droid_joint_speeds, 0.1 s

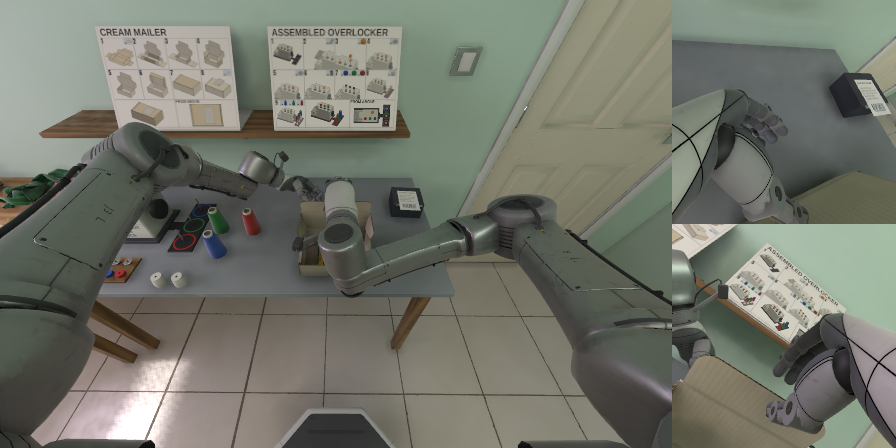R joints 67 32 -89 123 -13 -104 102, 608 5 1043, 67 0 -74, 74 0 67, 28, tips 15 28 134, 25 73 136, 7 73 135, -11 73 131. L joints 87 32 -137 55 32 40 154, 764 66 909, -42 -70 -58, -89 20 40, 84, tips 10 -1 134, 25 -101 135, 6 -101 135, -11 -101 132. Torso joints 750. Base. Head 0 46. Camera 138 1 1450, 69 0 -72, 0 -100 0

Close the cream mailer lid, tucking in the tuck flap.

[-0.08, 0.03, -0.04, -0.27, -0.08, 0.29, 0.09, 0.73, 0.000, 0.000, 0.000, 0.000, 0.000, 0.000, 0.000, 0.000, 0.000, 0.000, 0.000, 0.000, 0.00, -0.01, 0.00, -0.01, 0.00, 0.01, 0.01, 0.19, 0.000, 0.000, 0.000, 0.000, 0.000, 0.000, 0.000, 0.000, 0.000, 0.000, 0.000, 0.000, -0.001, 0.000, 0.000, 0.00, 0.00, 0.00]
